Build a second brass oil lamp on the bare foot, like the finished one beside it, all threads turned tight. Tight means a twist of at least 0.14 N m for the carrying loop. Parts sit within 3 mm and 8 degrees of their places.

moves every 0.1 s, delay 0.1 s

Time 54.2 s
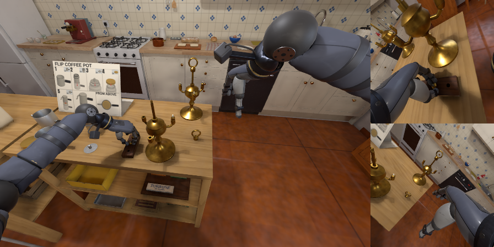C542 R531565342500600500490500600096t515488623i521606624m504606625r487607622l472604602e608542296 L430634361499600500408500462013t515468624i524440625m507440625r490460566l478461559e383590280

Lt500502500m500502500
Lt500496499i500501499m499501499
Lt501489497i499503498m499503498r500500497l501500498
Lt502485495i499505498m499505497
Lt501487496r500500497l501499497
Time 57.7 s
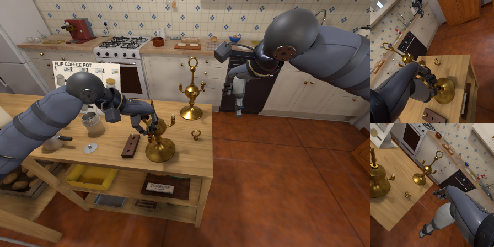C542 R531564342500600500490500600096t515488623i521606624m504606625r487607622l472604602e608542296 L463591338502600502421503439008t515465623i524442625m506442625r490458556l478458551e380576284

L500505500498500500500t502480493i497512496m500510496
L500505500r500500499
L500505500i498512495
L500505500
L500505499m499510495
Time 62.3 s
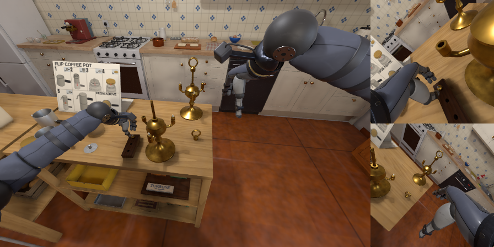C542 R531565342500600500490500600096t515488623i521606624m504606625r487607622l472604602e608542296 L430626371500600500487500401026t515474624i523433625m507433625r490460566l479461560e381586280

hold
L500500500
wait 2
L501510500
L501519500499500500500t500497500i500502500m500502500
L500520500t500496499m499502499
L500514500t500498500i500502500m500502500
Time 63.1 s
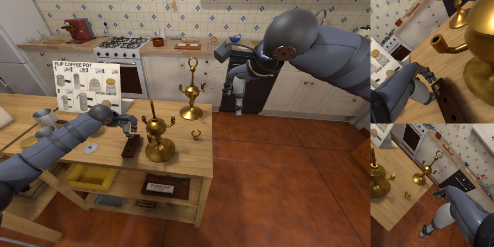C542 R531564342500600500490500600096t515488623i521606624m504606625r487607622l472604602e608542296 L430630371500600500487500401024t515472624i523434625m507434625r490460566l479461560e382588280

L500508499t500497499i500502499m500502499
Lt500500501i500501500m500501501
Lt500497500i500502500m500501500r500500499l500500499
Lt500500501m500502501r500499500l500499500
Lt500496500i500504500m500505500
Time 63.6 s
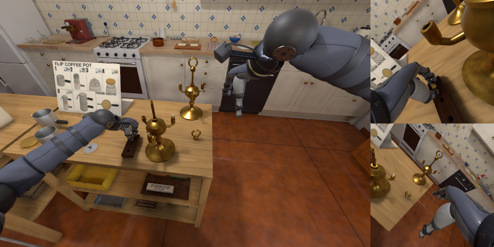C542 R531564342500600500490500600096t515488623i521606624m504606625r487607622l472604602e608542296 L430633371500600500487500401018t515469624i523437625m506436625r490460565l478461559e382589280

Lt500496500i500504500m500505500r500500501
Lt500495500i500504500m500506500
Lt500501500i500505500m500501500l500501500
Li500503500
L500500500t500493498i500501499m500503498r500500499
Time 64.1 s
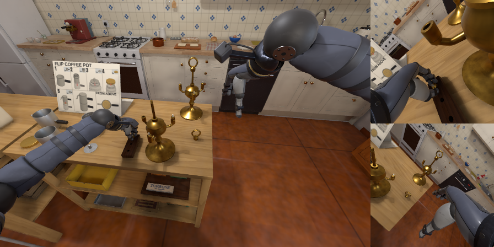C542 R531564342500600500490500600096t515488623i521606624m504606625r487607622l472604602e607542296 L430633371500600500487500401012t515468625i524442626m506441626r490460566l478461560e382589280

Lt501486496i499502498m500506497r500500497l501500497
Lt501490497i499501499m500504498
Lt501491497i499504499m499505498r500500497
Lm499506498r500500497l501499497
Lt500491498r500500497
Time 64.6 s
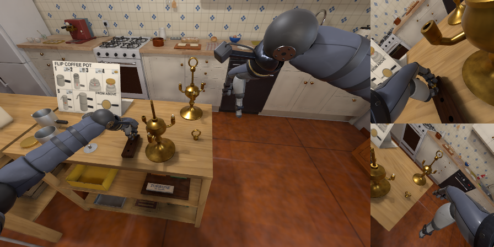C542 R531564342500600500490500600096t515488623i521606624m504606625r487607622l472604602e608542296 L430633371500600500487500401009t516465624i523440625m506441625r490460563l479461557e382589280

Lr500500497l501499498
L500498500r500500497l500500498
L500492500
L500484500r500499497l500500498
L502475500
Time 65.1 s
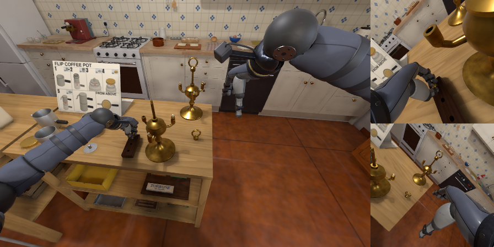C542 R531564342500600500490500600096t515488623i521606624m504606625r487607622l472604602e608542296 L430630371500600500487500401009t516465624i523441625m506441625r490460558l479460553e382588280

L505469499
L509462498501500500500r499499499l500499499
L513456497
L516453497501500500500e503480512
L519454496t499491497r500498499l500499499
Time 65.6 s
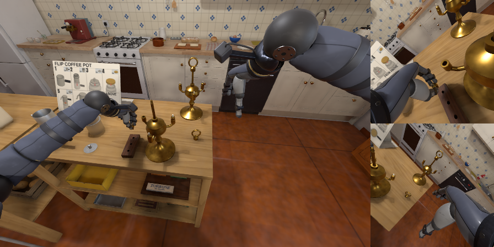C542 R531564342500600500490500600096t515488623i521606624m504606625r487607622l472604602e608542296 L435609370500600501487501401009t516465624i523441625m506441625r490458556l478459551e382581284

L522456496501500500500
L524458496
L524465495501500499500
L523475495
L518491497
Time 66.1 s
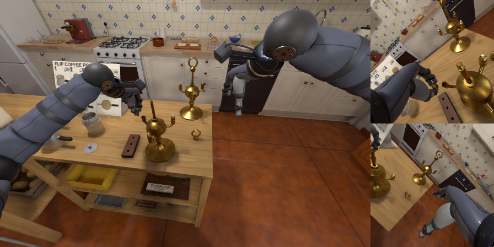C542 R531565342500600500490500600096t515488623i521606624m504606625r487607622l472604602e607542296 L446591368501600503487503401009t515465624i523441625m506441625r490457556l478458550e387574290

L511503498t500490497i499505498
L505506499m500506497
Lt500489496
hold
hold
